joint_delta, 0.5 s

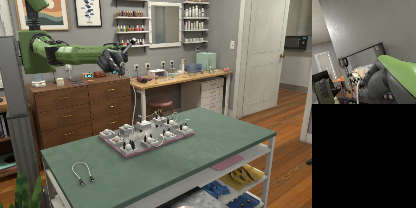R joints 4 86 53 -82 143, 234 -911 1291, 5 -90 -42, -88 -25 41, 0, tips 13 37 125, 16 59 126, 7 44 65, -10 42 58. Torso joints 795. Base. Camera -21 -1656 1415, 44 85 -29, 89 -46 -2

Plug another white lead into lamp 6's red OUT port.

R500500505496500500t502509498i501491498m500500500r500500500 B500500587
